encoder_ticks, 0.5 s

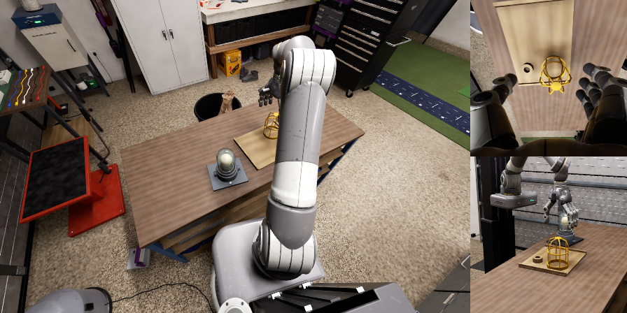R joints 20 42 -1 72 -22 79 -52, 679 -235 227, -1 0 -100, 99 16 -1, 123, tips 0 -75 176, 30 73 178, 0 72 178, -30 73 178. Torso joints 829. Camera 11 138 839, 57 -14 -81, -25 -97 0
2280,2527,2041,2863,1799,2946,1452,123,0,-75,176,30,73,178,0,72,178,-30,73,178,829

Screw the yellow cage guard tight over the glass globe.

2332,2623,2084,2729,1751,2987,1187,124,0,-74,176,30,72,177,0,72,178,-30,73,178,829
